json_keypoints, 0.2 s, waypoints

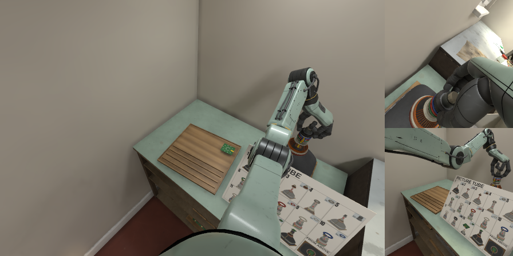R 788 -208 261, 1 0 -100, -10 -99 0, 45, tips 18 24 149, 31 87 150, 8 87 150, -14 52 68. Base. Camera 103 34 819, 62 30 -72, 43 -90 0
{"arm": {"points": [787.1, -208.1, 380.9, 791.0, -175.9, 261.0, 784.3, -240.0, 260.8], "thumb": [18.2, 23.7, 148.5], "index": [30.5, 87.4, 149.7], "middle": [7.9, 87.3, 149.5], "ring": [-14.2, 51.9, 67.5]}, "base": [0.0, 0.0, 0.000]}

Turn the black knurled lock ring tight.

{"arm": {"points": [787.1, -208.3, 381.6, 790.2, -183.3, 261.7, 785.0, -232.6, 261.5], "thumb": [20.2, 36.7, 146.5], "index": [30.5, 81.4, 148.7], "middle": [7.9, 82.3, 148.5], "ring": [-14.2, 52.0, 67.6]}, "base": [-0.1, 0.0, 0.000]}
